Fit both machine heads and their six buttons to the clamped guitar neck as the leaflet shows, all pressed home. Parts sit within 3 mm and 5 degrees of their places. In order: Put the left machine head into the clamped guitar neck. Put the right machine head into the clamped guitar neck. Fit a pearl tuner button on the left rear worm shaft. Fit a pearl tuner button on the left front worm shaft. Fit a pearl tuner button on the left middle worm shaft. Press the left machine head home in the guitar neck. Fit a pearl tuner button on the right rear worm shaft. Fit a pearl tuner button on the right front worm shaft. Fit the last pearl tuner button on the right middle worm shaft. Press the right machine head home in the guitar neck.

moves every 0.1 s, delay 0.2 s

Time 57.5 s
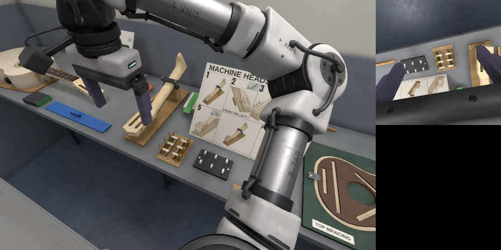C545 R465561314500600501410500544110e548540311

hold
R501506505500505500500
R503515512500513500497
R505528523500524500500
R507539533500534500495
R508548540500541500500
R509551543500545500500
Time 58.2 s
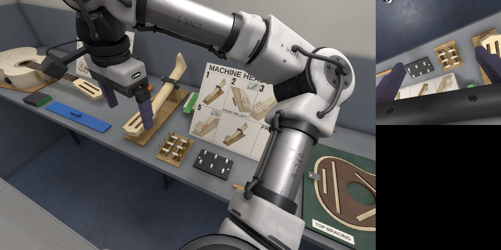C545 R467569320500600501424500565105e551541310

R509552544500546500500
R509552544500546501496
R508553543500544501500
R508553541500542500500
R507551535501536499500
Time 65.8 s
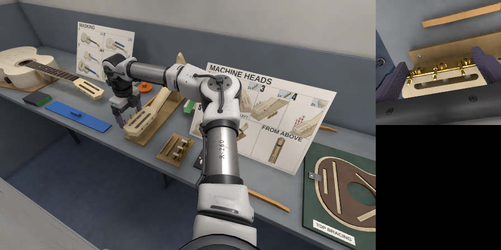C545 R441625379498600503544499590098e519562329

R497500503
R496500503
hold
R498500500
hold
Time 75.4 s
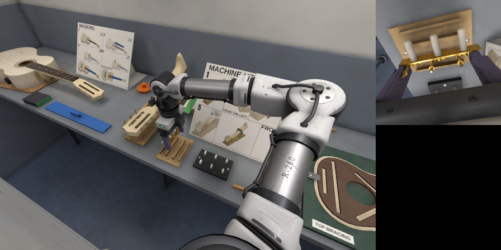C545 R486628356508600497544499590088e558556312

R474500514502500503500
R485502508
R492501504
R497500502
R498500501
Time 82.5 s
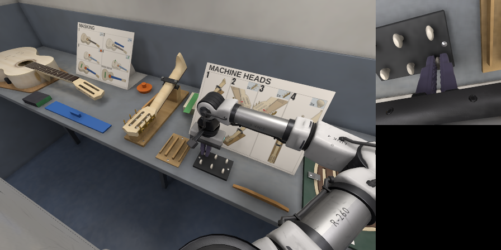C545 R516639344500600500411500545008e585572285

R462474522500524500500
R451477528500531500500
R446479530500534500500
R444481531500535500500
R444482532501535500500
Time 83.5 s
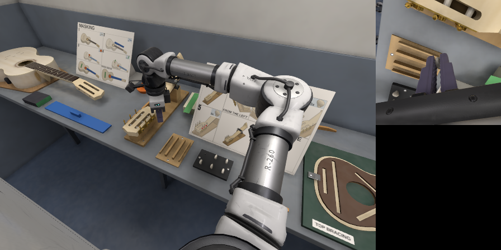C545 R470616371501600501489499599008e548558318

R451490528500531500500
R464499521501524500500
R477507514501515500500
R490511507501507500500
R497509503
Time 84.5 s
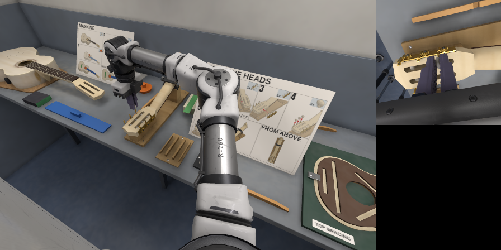C545 R445613385500600502544498590008e516558328

hold
R500502500
R500504500
R500506501
R500506501
R500507500
R500508500
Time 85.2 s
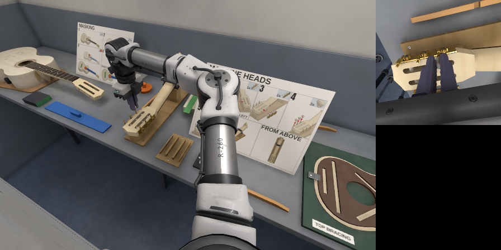C545 R445615385500600502543498590008e517559329

R500507500
R500507500
hold
R500506500
R500503500
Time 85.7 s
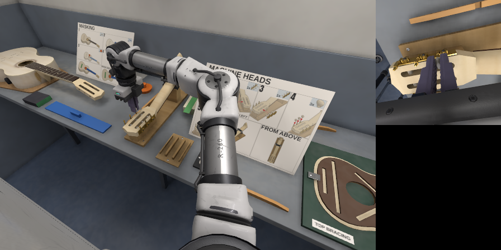C545 R445617386500600503543498590008e517560329

R500500500
R500497500
R500496500
R500496500
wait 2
R500497500500501500512
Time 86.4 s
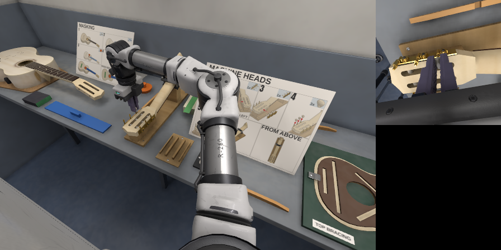C545 R445617385500600502543498590008e517560329

hold
hold
hold
hold
hold
R501494499500499500504
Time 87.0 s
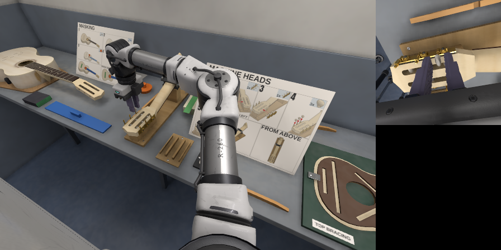C545 R445616386500600502544498590020e517559329

R503483497500498500500
R513481490500491500500
R530489477500479500500
R545500467500470500500
R552508462500466500500
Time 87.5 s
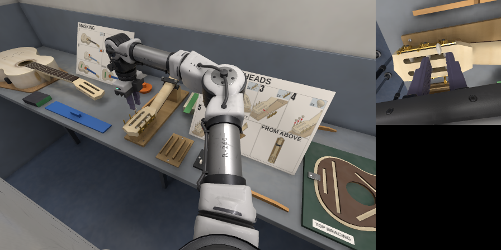C545 R449611383500600502536498593024e519557328

R553513460499465500503
R553515460499464500500
R553515460499464499500
R553515459499464499500
R553516459499464500500e553517462
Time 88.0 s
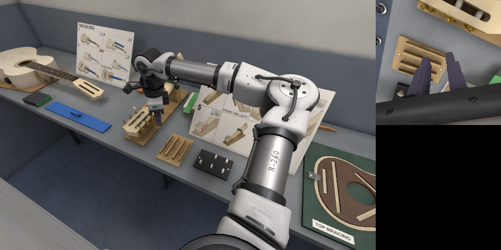C545 R472615365500600502482498598024e550557317

R553516460499464500500
R552516461499466500500
R548517463500468499500
R539518470500473499500
R527518479499481499500
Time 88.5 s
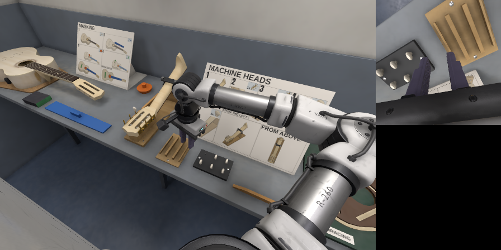C545 R502624342500600501424499565027e577564296

R515516489499489500500
R506512495
R502507499
R500504500
hold
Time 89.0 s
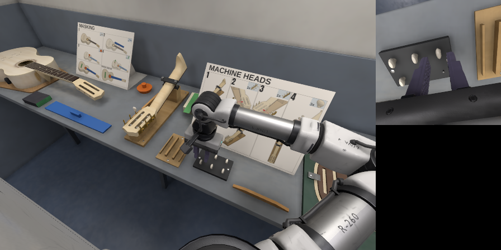C545 R512632334500600501410500544027e586570283

hold
hold
R500507500500500500495
R500513500500500500491
R499516500
R499515500
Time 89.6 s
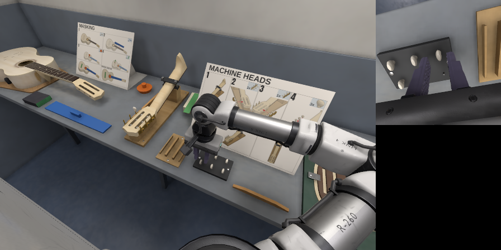C545 R512635334500600501410500544025e586571283

R499509500
R500503500
hold
R500500500500500500483
R500500500
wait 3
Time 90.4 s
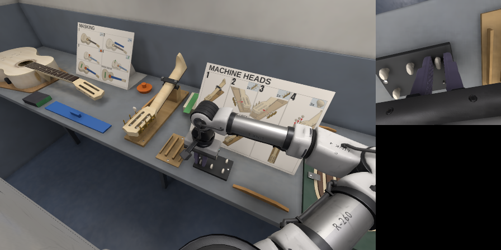C545 R511639334501600501410500544018e586574284

hold
hold
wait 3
R497490501500502500500
R491479504500506500500
R475473512500515500500
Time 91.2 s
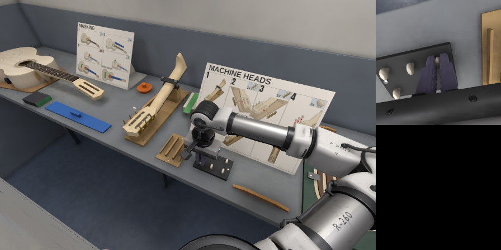C545 R511639334501600501410500544008e586574284

R460474519500524500500
R449477524500531501500
R444479526500534501500
R442480527501535501500
R441481528501536501500
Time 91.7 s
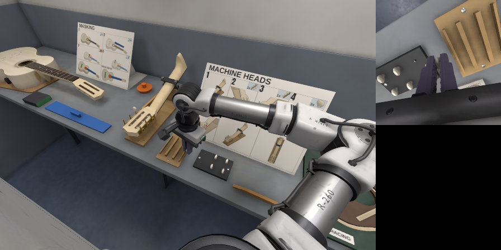C545 R497628341500600501429500570008e576566297

R442482528501536502500
R442481528500536502500
R442481527500536501500
R442482527500536501500
R445485526501534501500
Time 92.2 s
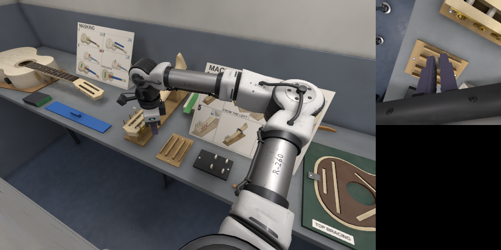C545 R467617356499600502484498599008e550558317

R450490525501531501500
R462499518501524501500
R476508512500516501500
R490510506
R498509503500502500500
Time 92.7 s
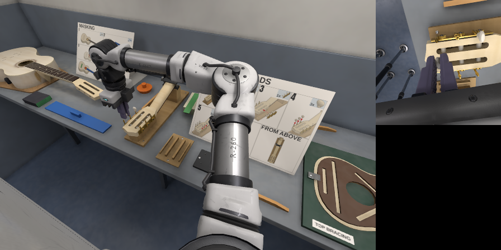C545 R440610368498600503540498592008e522554326

R500506500
R500504500
hold
hold
hold
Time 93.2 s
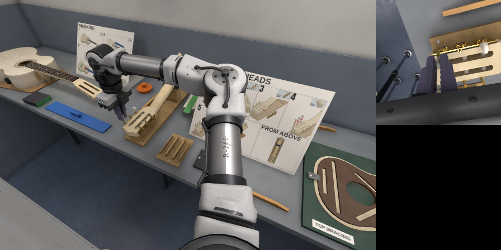C545 R437614370498600503545498589008e520556328

R500502500499500498500
R500505500498499497500
R499507500
R500507500
R500507500
R500507500
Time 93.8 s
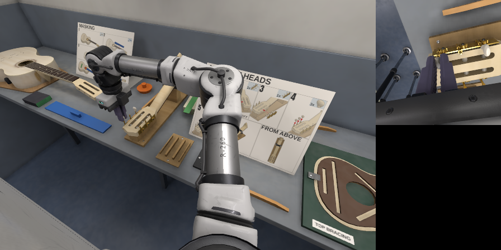C545 R437616370500600501545499590008e518557328

R500507500
R501508500
hold
hold
R501503500
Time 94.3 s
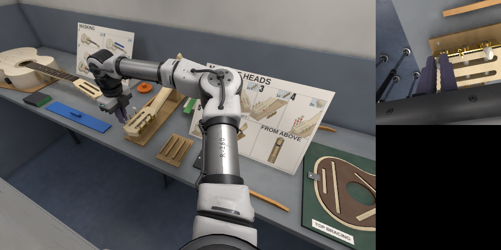C545 R437618370500600502545498590008e518558329

R501500500
R501498500
R500496500
hold
hold
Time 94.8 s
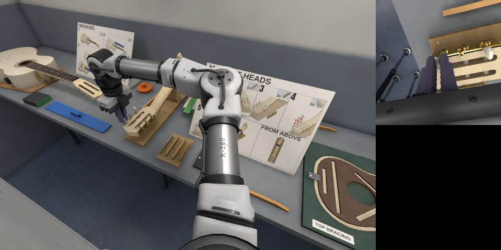C545 R437618370500600502545498590008e518558328

R500497500500500500512
hold
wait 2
R500498500
hold
R501495500500500499504
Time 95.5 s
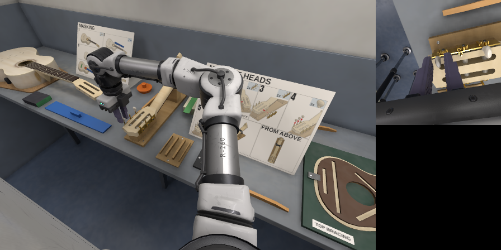C545 R437617370500600501545499590020e518557328

R503484499500499499500
R514481495500492500500
R534487489500483501500
R551498484500475500500
R559506481500471500500e560506484
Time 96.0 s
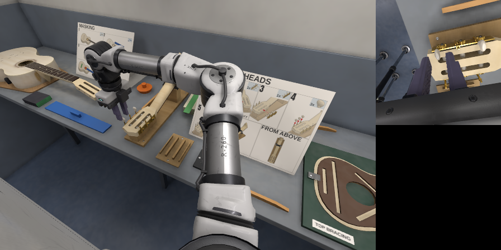C545 R438612370501600502543498590024e519555327

R560511479500469500503e561510480
R561513479499469500500e560513476
R561513480499469500500
R561513479499468500500
R562513479500468500500
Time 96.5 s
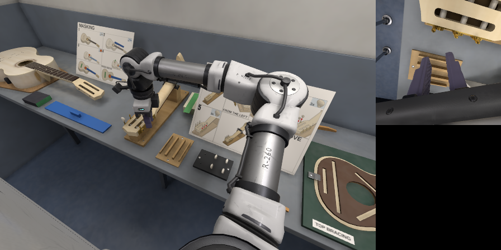C545 R465614360501600502498498600024e549557318

R562513479500469500500
R561513480499469499500
R561513480499469499500
R558514480499470499500
R555515481500472500500
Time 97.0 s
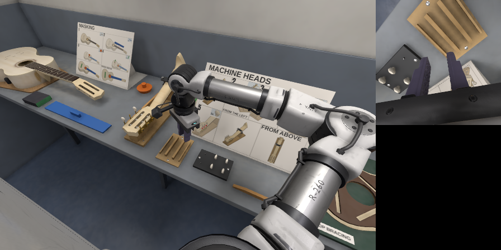C545 R499621349500600502440499580027e575564298

R544516485500477500500
R530517490500484500500
R516515495499491499500
R507510498
R502506499
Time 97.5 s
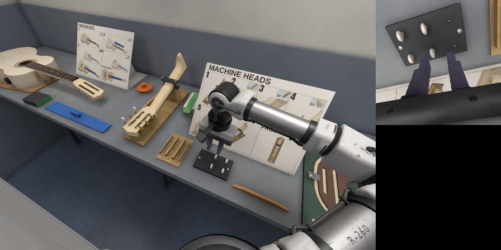C545 R524629340500600501412499547027e589572277

R500504500
hold
hold
hold
R499507500500500500495
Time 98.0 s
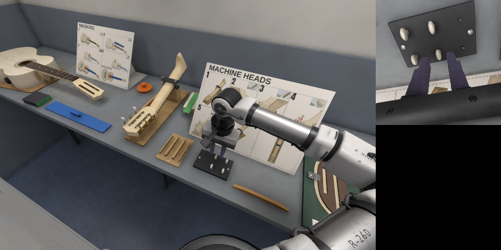C545 R526633339501600500410501544027e590573275

R499513500500500500491
R499516500
R500514500
R500509499
hold
hold
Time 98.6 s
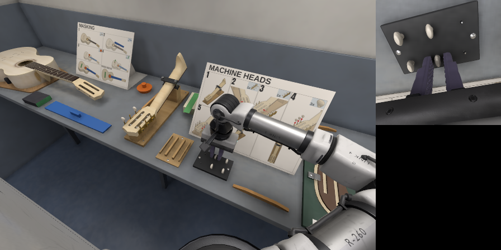C545 R526638339501600500410501544018e590576276

R500500500500500500483
hold
hold
hold
hold
hold
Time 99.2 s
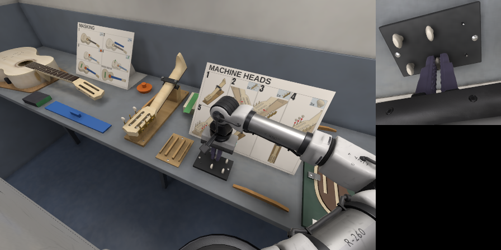C545 R526639339501600500410501544008e590576276

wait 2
R497490502500502500500
R492480504500505500500
R476474511501512501500
R461476517500520500500
R449479523499526500500
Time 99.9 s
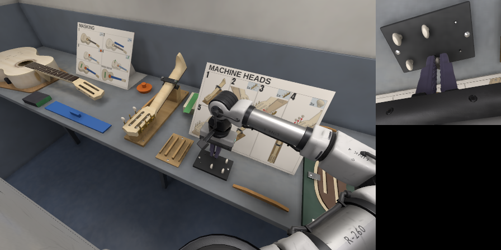C545 R523634340501600500413501549008e589574277

R444481525500529501500
R443483525500531501500
R443484525500531500500
R442484526500531500500e454490542
R442484526500531500500
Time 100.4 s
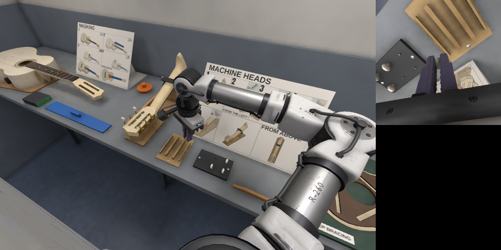C545 R496624353500600500446500584008e574567300

R443484525500531501500
R443484526500530501500
R443484526500530500500
R443485526500530500500
R445487524501529500500
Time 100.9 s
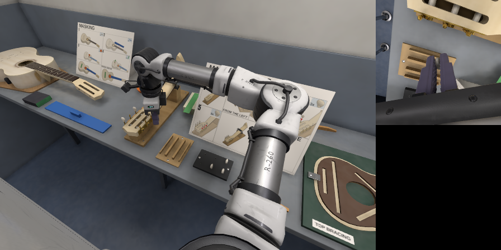C545 R467615366499600500498500600008e548561319

R450492522501527500500
R463501517500520500500
R477509511500513500500
R491511506
R498508502501502500500
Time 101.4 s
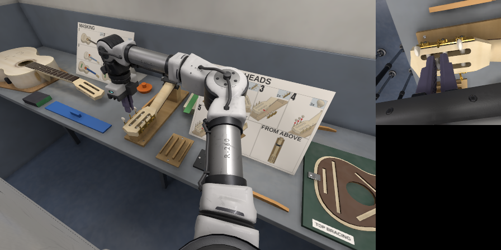C545 R442611377499600500541501591008e520558328

R500505500
R500504500
hold
hold
hold
